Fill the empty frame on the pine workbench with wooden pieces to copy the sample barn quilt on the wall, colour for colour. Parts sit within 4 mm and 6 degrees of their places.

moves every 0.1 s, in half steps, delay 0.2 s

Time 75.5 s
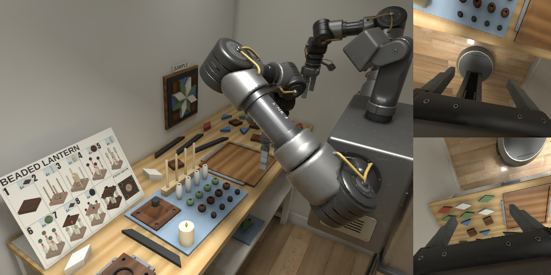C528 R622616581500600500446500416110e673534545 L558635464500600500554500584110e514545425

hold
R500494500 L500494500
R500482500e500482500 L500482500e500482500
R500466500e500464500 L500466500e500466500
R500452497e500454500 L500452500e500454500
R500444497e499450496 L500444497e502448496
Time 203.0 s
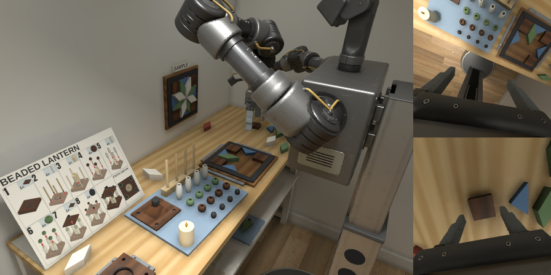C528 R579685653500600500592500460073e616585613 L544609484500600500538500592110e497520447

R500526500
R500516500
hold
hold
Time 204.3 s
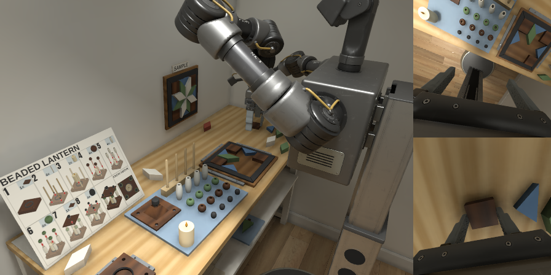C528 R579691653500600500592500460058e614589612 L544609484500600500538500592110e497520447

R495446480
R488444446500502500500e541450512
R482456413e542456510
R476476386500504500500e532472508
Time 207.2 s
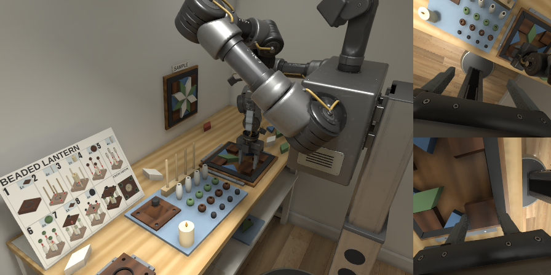C528 R551682528500600500584500446058e563586581 L544609484500600500538500592110e498520447

R500526500
R500526500
R500522500
R500514500
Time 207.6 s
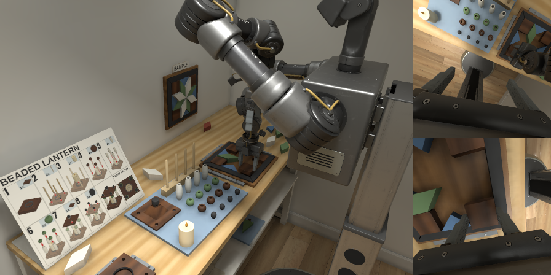C528 R551686528500600500584500446058e564591581 L544609484500600500538500592110e498520447

R501508499
R502504496
R500502494
hold
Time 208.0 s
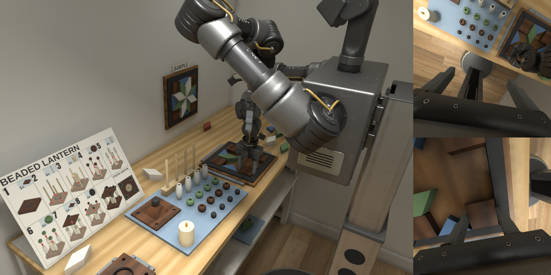C528 R551689528500600500584500446058e564593581 L544609484500600500538500592110e498520447

hold
hold
R501500499500500500510
R501500499500500500509
hold
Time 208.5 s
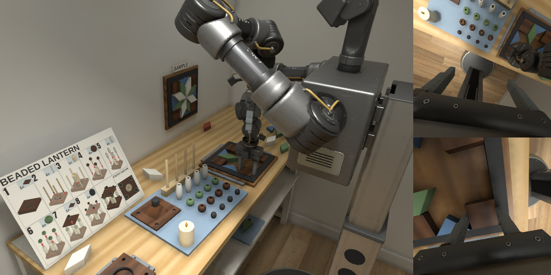C528 R551689528500600500584500446058e564593580 L544609484500600500538500592110e498520447

hold
R500496500
R501478504
R506462516
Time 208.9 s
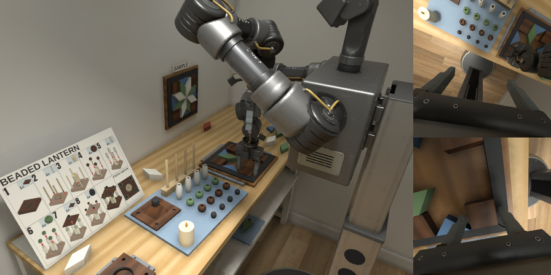C528 R552689528500600500584500446068e564593580 L544609484500600500538500592110e498520447

R519462545500498500500
R531472578
R541486601500496500500e584472583
R548494614500494500500e600476582
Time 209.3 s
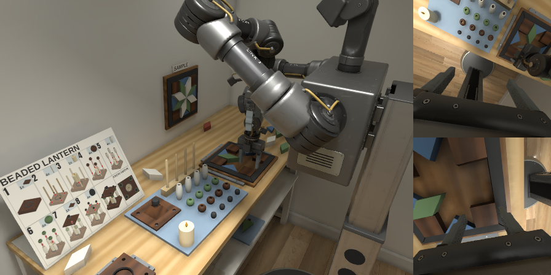C528 R555682536500600500585500447067e570587589 L544609484500600500538500592110e498520447

R549500618e613484578
R547500619500496500500e622484573
R548500617500494500500
R549500618
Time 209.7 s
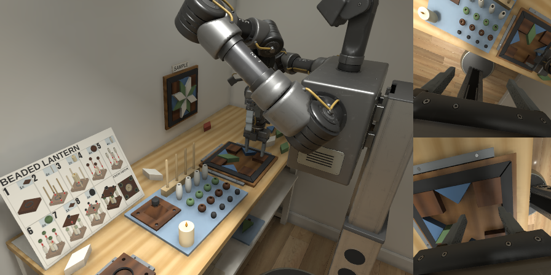C528 R565681560500600500586500450067e593582605 L544609484500600500538500592110e497520447

R550500617501496499500
R549500618501494499500
R549500618500494500500e603484520
R547498619500496500500
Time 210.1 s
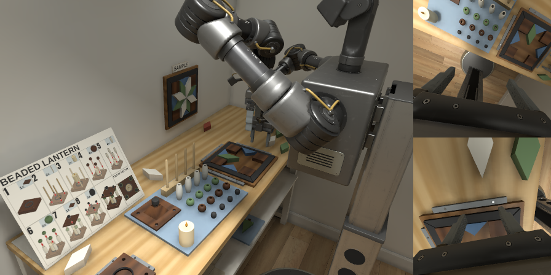C528 R575681584500600500588500453067e618580613 L544609484500600500538500592110e498520447

R547498619500496500500
R549500618500494500500
R549500618503494500500
R548500617503496500500
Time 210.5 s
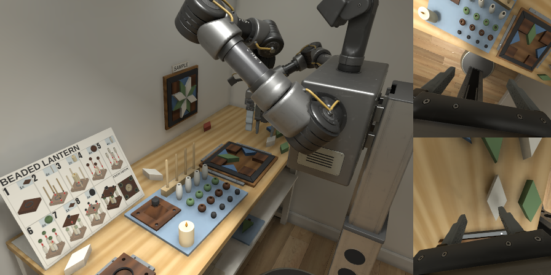C528 R585681609500600499590500456067e635578615 L544609484500600500538500592110e498520447

R545500611500496500500
R543500602500496500500
R536498586503496500500
R528498569503496500500
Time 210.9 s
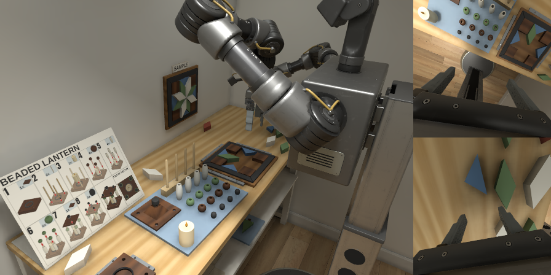C528 R594681632500600499591500459067e643579615 L544609484500600500538500592110e498520447

R518500546
R510500526
R505500512
hold
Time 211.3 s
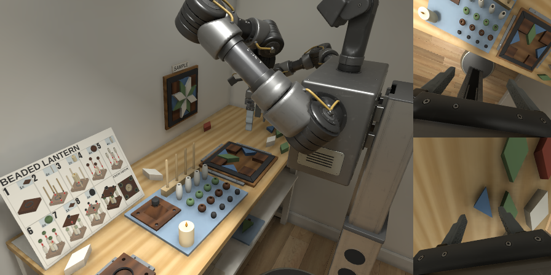C528 R599681643500600500592500461067e643579615 L544609484500600500538500592110e498520447

hold
R499498499
hold
R500508500500500500488
R500526500
R500536500
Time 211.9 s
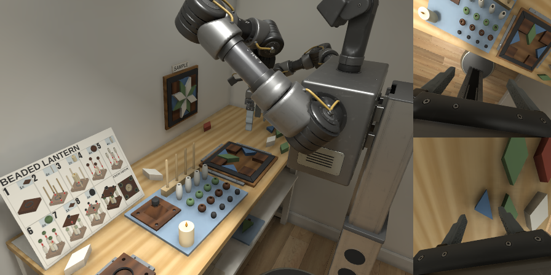C528 R599681643500600500592500461067e643579615 L544609484500600500538500592110e498520447

R500538500
R500530500
R500520500
R500508500
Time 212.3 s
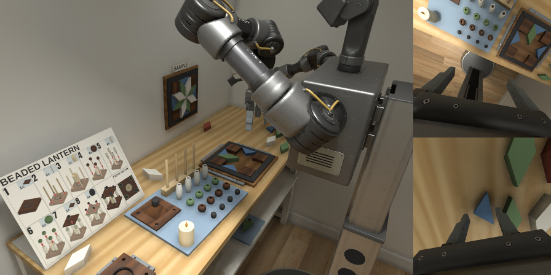C528 R599689643500600500592500461055e640583615 L544609484500600500538500592110e498520447

hold
R501500499
hold
hold
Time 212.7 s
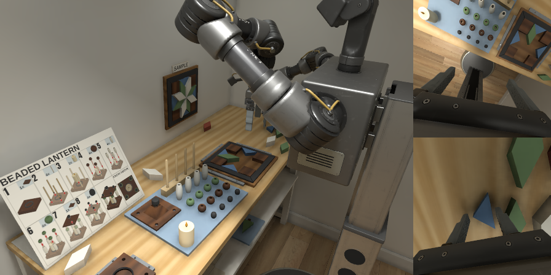C528 R599690643500600500592500461055e640584615 L544609484500600500538500592110e498520447

R500500500500500500460
R500500500500500500460
R499500499500500500460
R499500499500500500460
R500500500500500500490
